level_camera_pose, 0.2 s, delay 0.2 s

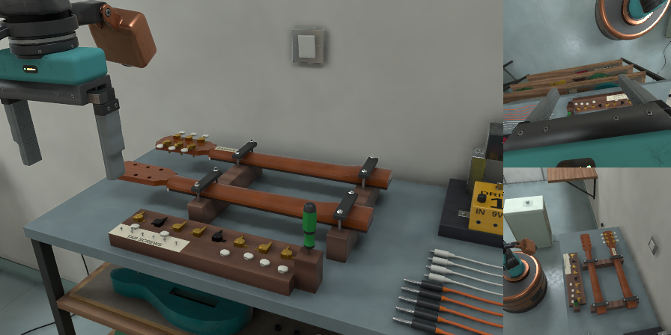R -210 200 468, 0 100 0, -92 0 39, 110. Base. Camera 555, -2 42 91, 100 4 0
R448550367500600500408500539110 B500500500

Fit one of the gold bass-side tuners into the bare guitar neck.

R446555378500600500408500539110
